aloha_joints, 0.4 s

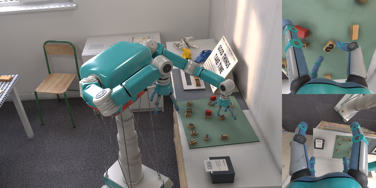R joints 99 53 -60 90 -72 110 154, 447 -183 439, -1 0 -100, 0 100 0, 126, tips 0 -73 123, 72 0 123, 0 72 123, -72 0 123. L joints 49 35 -34 61 -128 95 95, 547 340 60, -5 2 -100, 26 97 1, 49, tips 0 31 123, 95 0 110, 0 -31 123, -96 0 108. Torso joints 546. Base. Camera 1056 -1094 1288, -51 63 -58, 81 59 -8
[0.848, 0.616, -0.588, 1.065, -2.226, 1.663, 1.655, 0.39, 0.000, 0.031, 0.123, 0.095, 0.000, 0.110, 0.000, -0.031, 0.123, -0.096, 0.000, 0.108, 1.729, 0.917, -1.041, 1.576, -1.250, 1.919, 2.691, 1.00, 0.000, -0.073, 0.123, 0.072, 0.000, 0.123, 0.000, 0.072, 0.123, -0.072, 0.000, 0.123, 0.546, 0.000, 0.000, 0.000]

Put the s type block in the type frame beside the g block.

[0.848, 0.613, -0.590, 1.054, -2.227, 1.655, 1.650, 0.39, 0.000, 0.031, 0.123, 0.097, 0.000, 0.108, 0.000, -0.031, 0.123, -0.096, 0.000, 0.109, 1.729, 0.917, -1.041, 1.576, -1.250, 1.919, 2.691, 1.00, 0.000, -0.073, 0.123, 0.072, 0.000, 0.123, 0.000, 0.072, 0.123, -0.072, 0.000, 0.123, 0.546, 0.000, 0.000, 0.000]
